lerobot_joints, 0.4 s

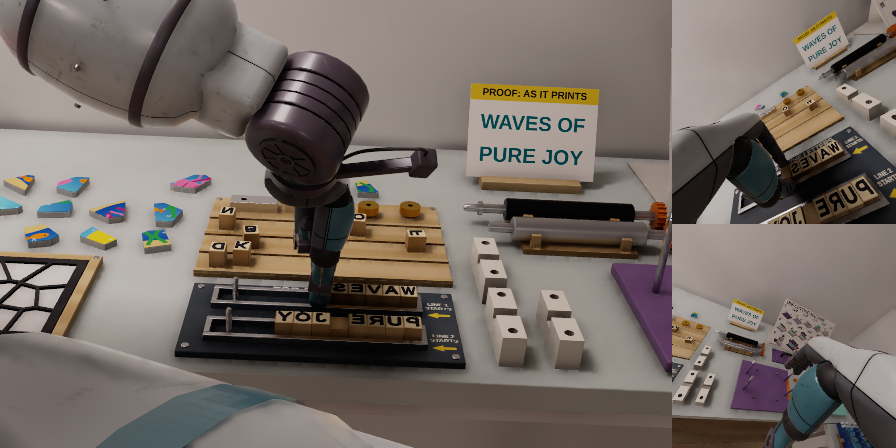R joints 129 63 -62 101 -105 89 -146, 774 -385 313, 0 0 -100, 100 0 0, 119, tips 21 -14 152, 30 130 154, 6 130 155. L joints 146 25 -118 108 65 -78 113, 771 23 36, 1 0 -100, -91 -42 -1, 6, tips 21 -39 153, 24 -76 155, 9 -55 79. Torso joints 280. Camera 26 -273 502, 84 32 -45, 37 -93 5
{"right_j1.pos": 128.6, "right_j2.pos": 63.2, "right_j3.pos": -61.9, "right_j4.pos": 100.9, "right_j5.pos": -105.2, "right_j6.pos": 89.4, "right_j7.pos": -146.0, "right_grip.pos": 100, "right_thumb_x.pos": 21.3, "right_thumb_y.pos": -13.6, "right_thumb_z.pos": 151.9, "right_index_x.pos": 30.0, "right_index_y.pos": 129.6, "right_index_z.pos": 153.6, "right_middle_x.pos": 5.7, "right_middle_y.pos": 130.3, "right_middle_z.pos": 154.5, "left_j1.pos": 145.9, "left_j2.pos": 24.8, "left_j3.pos": -117.6, "left_j4.pos": 108.2, "left_j5.pos": 64.8, "left_j6.pos": -78.5, "left_j7.pos": 113.2, "left_grip.pos": 5, "left_thumb_x.pos": 21.5, "left_thumb_y.pos": -38.9, "left_thumb_z.pos": 152.9, "left_index_x.pos": 23.8, "left_index_y.pos": -76.0, "left_index_z.pos": 154.7, "left_middle_x.pos": 8.6, "left_middle_y.pos": -55.2, "left_middle_z.pos": 78.9, "t1.pos": 279.9}

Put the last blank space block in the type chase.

{"right_j1.pos": 128.5, "right_j2.pos": 63.2, "right_j3.pos": -61.9, "right_j4.pos": 100.9, "right_j5.pos": -105.2, "right_j6.pos": 89.4, "right_j7.pos": -146.0, "right_grip.pos": 100, "right_thumb_x.pos": 21.2, "right_thumb_y.pos": -13.5, "right_thumb_z.pos": 151.9, "right_index_x.pos": 30.0, "right_index_y.pos": 129.5, "right_index_z.pos": 153.6, "right_middle_x.pos": 5.7, "right_middle_y.pos": 130.2, "right_middle_z.pos": 154.5, "left_j1.pos": 145.6, "left_j2.pos": 24.6, "left_j3.pos": -117.6, "left_j4.pos": 108.0, "left_j5.pos": 64.6, "left_j6.pos": -78.4, "left_j7.pos": 113.4, "left_grip.pos": 0, "left_thumb_x.pos": 23.5, "left_thumb_y.pos": -46.9, "left_thumb_z.pos": 150.9, "left_index_x.pos": 24.7, "left_index_y.pos": -69.0, "left_index_z.pos": 152.7, "left_middle_x.pos": 8.5, "left_middle_y.pos": -55.3, "left_middle_z.pos": 78.8, "t1.pos": 279.9}
